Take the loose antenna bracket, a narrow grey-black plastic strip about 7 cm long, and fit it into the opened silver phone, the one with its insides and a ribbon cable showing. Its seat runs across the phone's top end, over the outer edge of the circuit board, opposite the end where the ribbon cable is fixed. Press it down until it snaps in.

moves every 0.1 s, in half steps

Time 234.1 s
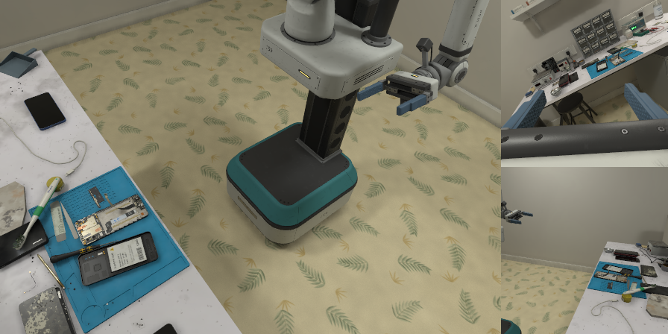C550 R579631409415507448454535581110e612537454

hold
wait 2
R500498500e495500504
Re492502508
Re489502509
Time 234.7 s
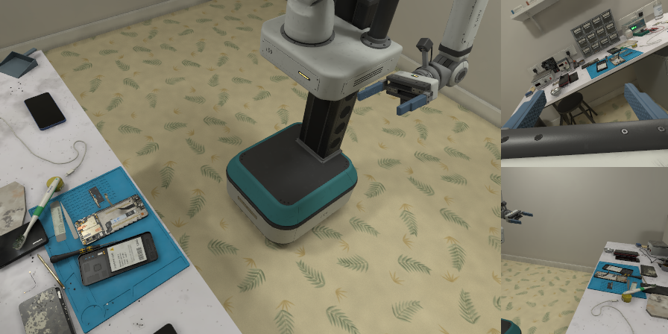C550 R579631409415507448454535581110e612537455

Re487504510
Re486504512
Re482506514
Re480506515
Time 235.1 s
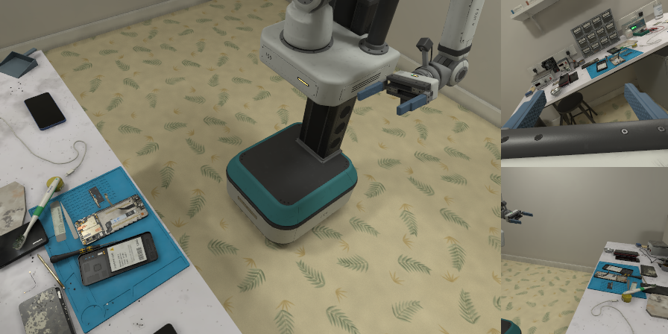C550 R579631409415507448454535581110e609538457

Re479508517
Re475510519
Re474512522
Re472512522
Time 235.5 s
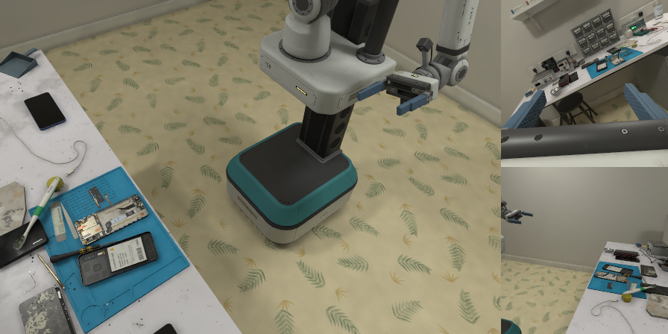C550 R579631409415507448454535581110e604540461

Re472514522
Re471514523
Re471516523
Re471518523
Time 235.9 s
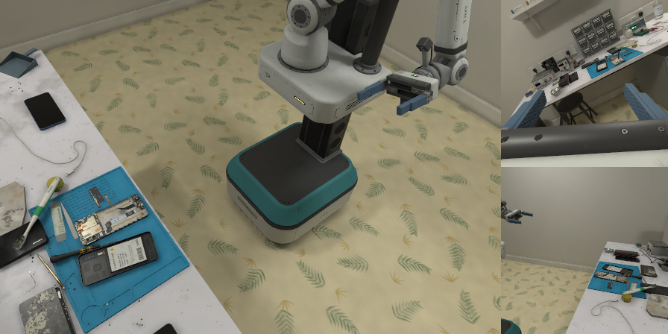C550 R579631409415507448454535581110e598543465

Re471518523
Re471520523
Re471522523
Re471522523
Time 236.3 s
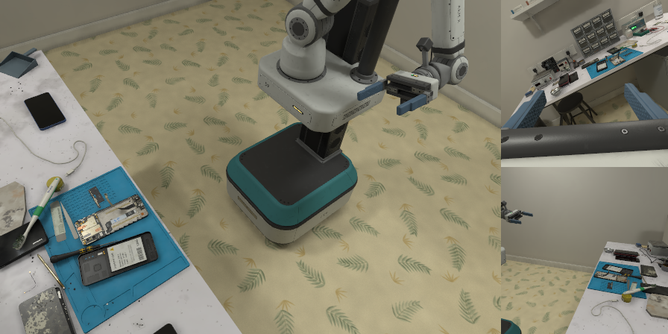C550 R579631409415507448454535581110e592547470

Re471522523
Re472524522
Re472526522
Re472526522
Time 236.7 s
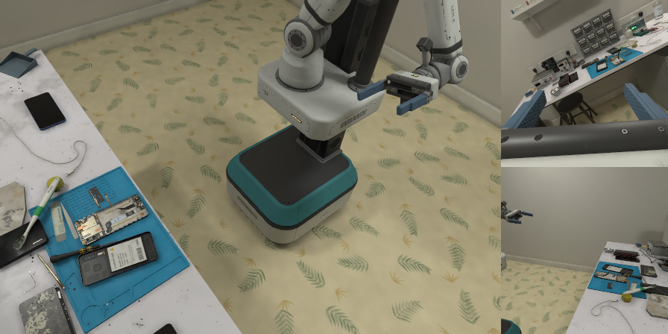C550 R579631409415507448454535581110e587552474

Re474526522
Re477524518
R500500500e482520514
Re485518511
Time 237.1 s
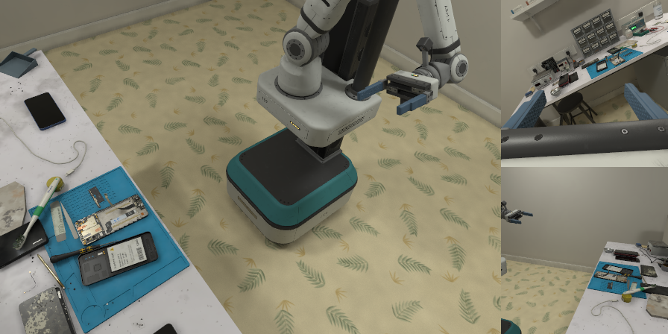C550 R579631409415507448454535581110e582557478

Re489514509
Re490512508
R500502500
hold
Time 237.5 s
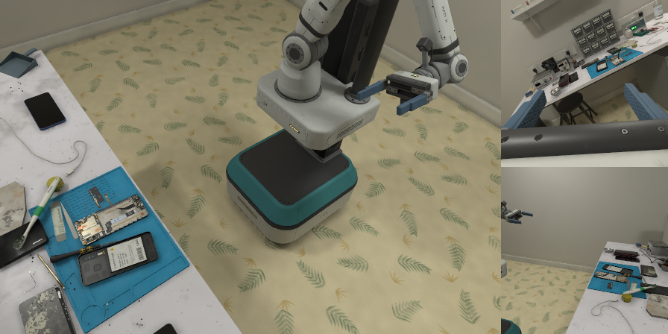C550 R579631409415507448454535581110e580560480

hold
hold
R492506490504500498460
R481512480507502497460
R460522462515504494460
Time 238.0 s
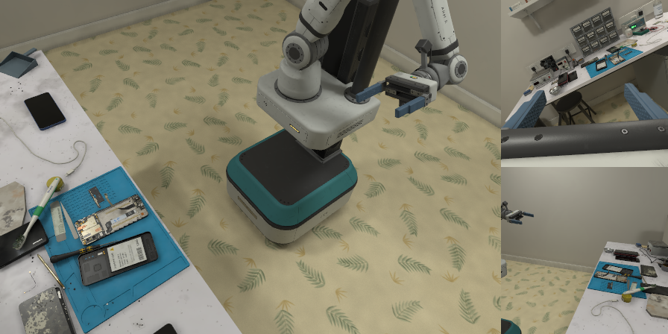C550 R578632408415508448454534582110e579560479

R446530449520506492460
R431536438524506490500
R422540433525504487500
R416540433527502487500
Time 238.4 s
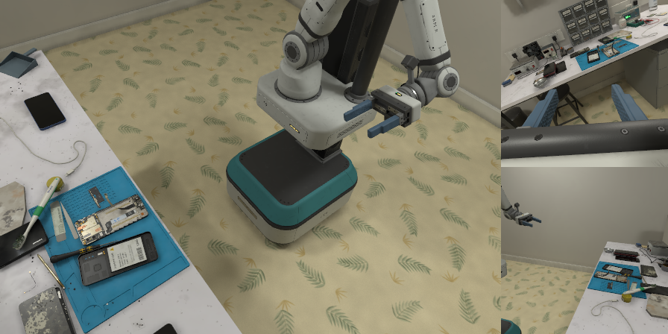C550 R565639396414522455460524588070e575560473

R411538437524502486500
R407536443522502486500
R404536447522500486500
R401534450520498485500
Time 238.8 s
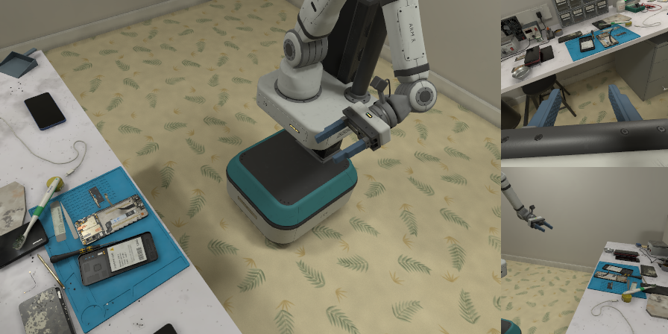C550 R546647384416537461463512592066e568560468

R399532455518496486500
R397528461518496486500
R395526466516496487500
R393522471514496486500
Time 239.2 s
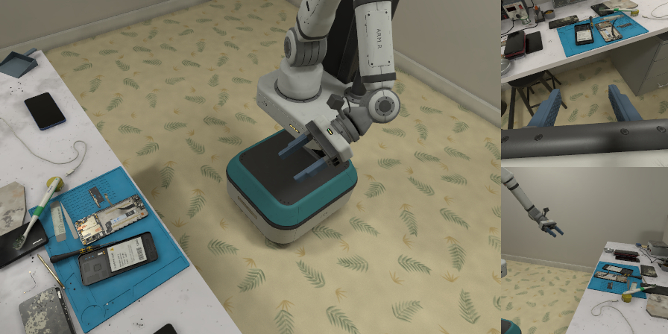C550 R525653376421550465462504592066e559561464

R390520476512494486500
R388518481510492487500
R389516488509492490500
R387512495509492490500
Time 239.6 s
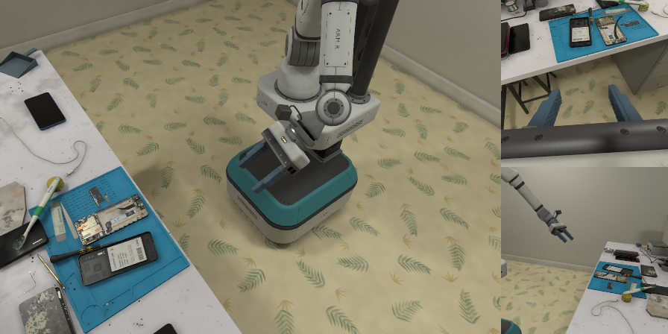C550 R503657372427559466458501591066e549561462

R387510499507492491500
R386508506505492491500
R388508512504490494500
R388504518504490494500
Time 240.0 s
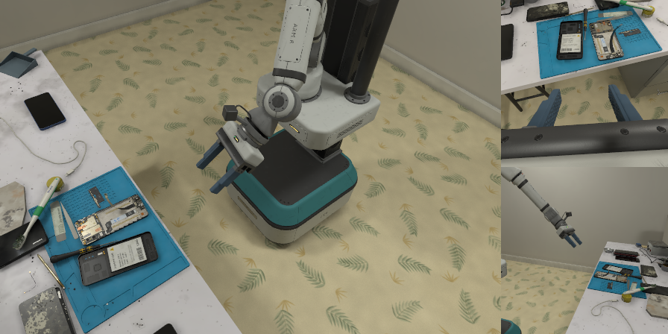C550 R480659373433565465453499588066e540561463

R389500525502490495500
R391498530500490496500
R394496536501490497500
R395496539500490500500
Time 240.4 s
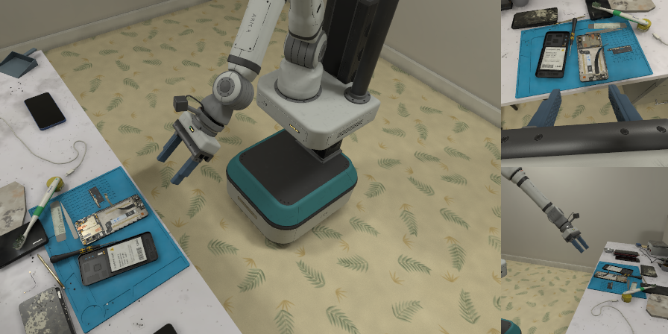C550 R458659379438568461447500585066e531562466

R398494542500490500500
R404496544500492500500
R407500541499492503500
R413510536500494504500
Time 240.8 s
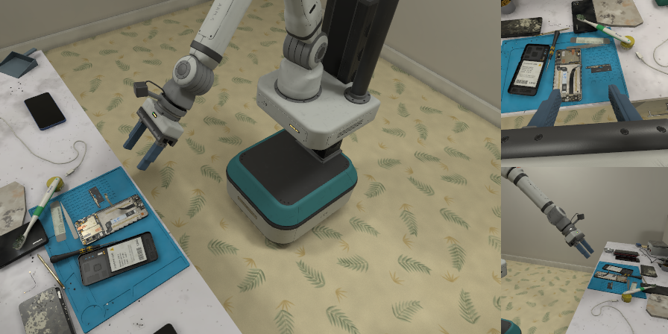C550 R438658388440568457441500581066e522563469

R421522529501494502500
R437528515
R451534503
R468536490
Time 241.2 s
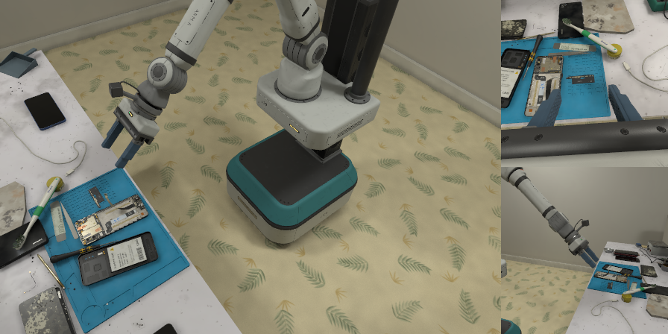C550 R425664392441568456439499579066e513567467

R476538484
R481538480
R483538479498498501500
R486532482
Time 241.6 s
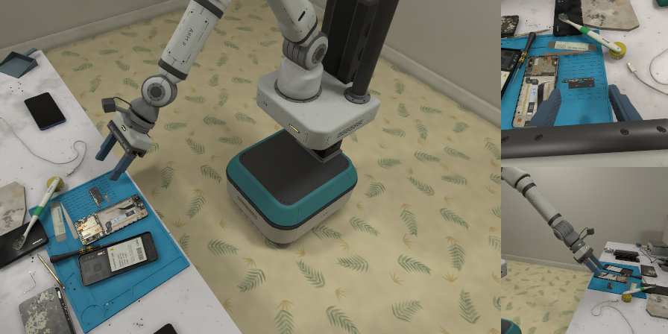C550 R421672388441568455439499579066e507572462

R491522489498498501500
R496510495
hold
hold
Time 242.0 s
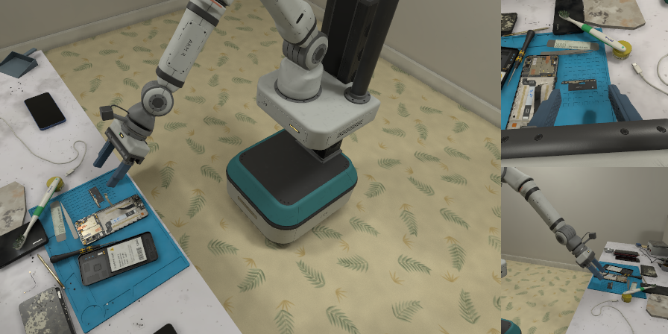C550 R419675387442567454438500579066e505574460

hold
R496504495
R490508491
R478516483
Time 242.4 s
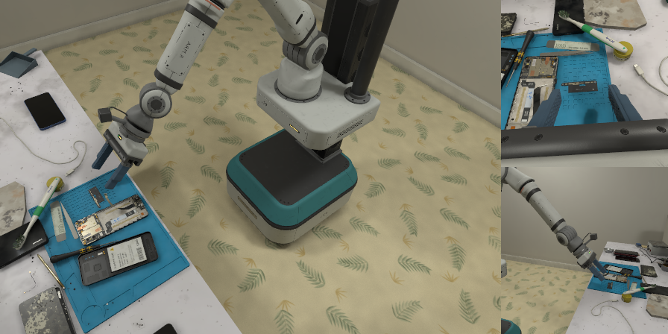C550 R418676385442567454438500579066e504575459

R470520476
R467526473
R470526474500502500500
R480524484
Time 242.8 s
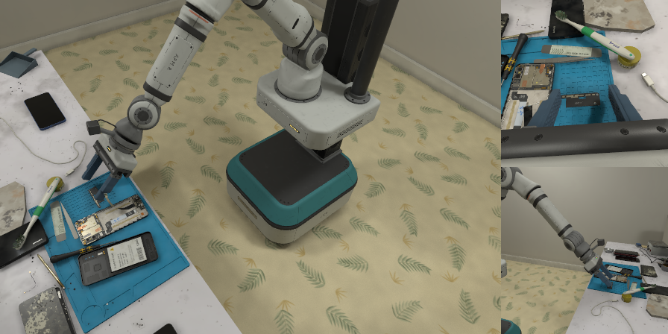C550 R412681380441567455439500579066e499581455

R491518493
R499510498
hold
hold
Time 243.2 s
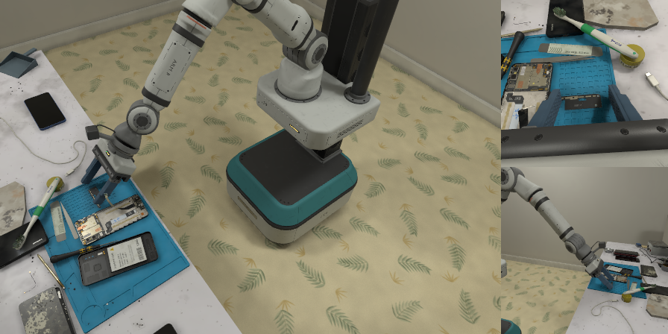C550 R411683380441567455439500579066e498583454

hold
R500504500
R499508503
R499510503
R501508502
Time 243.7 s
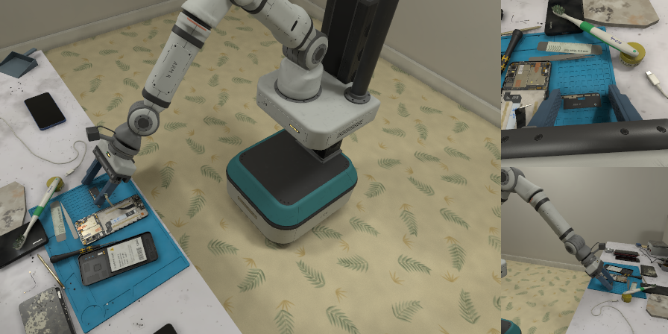C550 R411685380441567455439500579066e497584453

R500506500
hold
hold
R500504500
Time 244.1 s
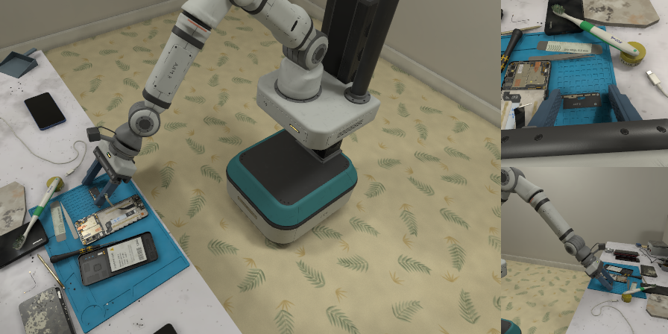C550 R411685380441567455439500579066e497584453

R500504500500500500497
hold
hold
R500504500500500500497
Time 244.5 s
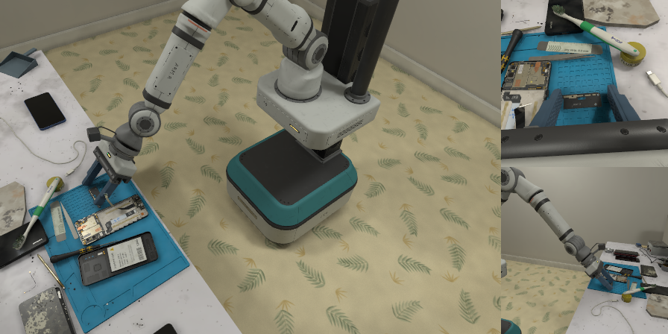C550 R411685380441567455439500579060e497584453

hold
R501504502501500497497
hold
R500504500500500500497
